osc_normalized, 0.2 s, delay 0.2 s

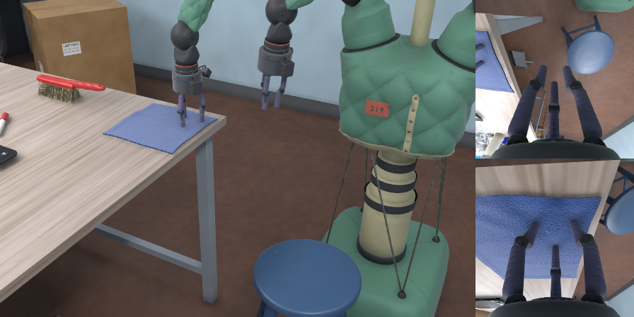R 389 -534 765, 0 0 -100, -50 87 0, 57. L 374 -288 863, 0 -10 -99, -50 86 -9, 31. Camera 1494 237 1417, -75 -42 -51, -48 88 0

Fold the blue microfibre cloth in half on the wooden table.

[-0.015, -0.037, 0.131, 0.001, -0.002, 0.004, 0.08, -0.027, -0.166, -0.048, -0.018, 0.007, 0.000, 0.41]
